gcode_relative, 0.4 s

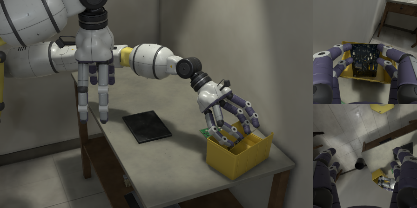R 749 -215 427, 0 0 -100, -17 98 0, 202, tips 29 -117 235, 29 116 235, -29 116 235, -29 -116 235. L 1226 91 142, 70 -45 -56, -54 -84 -1, 88, tips 29 55 235, 29 -59 235, -29 -59 235, -29 60 235. Camera 1128 -1349 1111, -14 84 -52, 98 17 1

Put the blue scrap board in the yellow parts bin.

T2 G91 G1 X0.3 Y0.1 Z-1.7 A0.5 B0.2 C0.0 S73.6
